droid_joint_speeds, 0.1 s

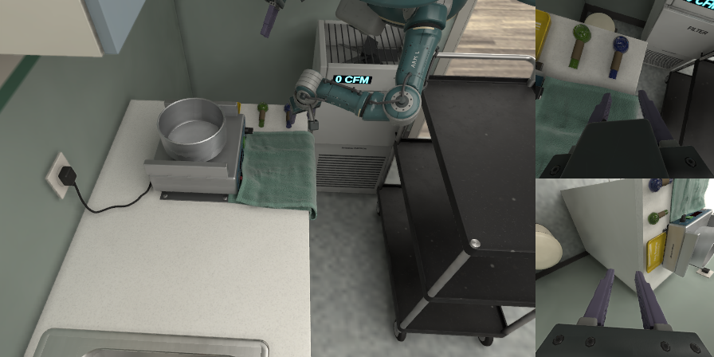R joints 50 56 -64 94 -87 48 -137, 414 -154 1058, 33 58 -75, 21 73 65, 33. L joints 11 54 -24 107 76 -77 -44, 286 203 994, 4 -44 -90, -94 -33 12, 44. Torso joints 732. Camera 338 1072 1796, 4 -62 -79, -100 -5 0

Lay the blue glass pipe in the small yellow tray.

[0.00, 0.00, 0.00, 0.00, 0.00, 0.00, 0.00, 0.58, 0.41, -0.57, -0.27, -0.74, 0.14, 0.09, -1.25, 0.46, 0.000]
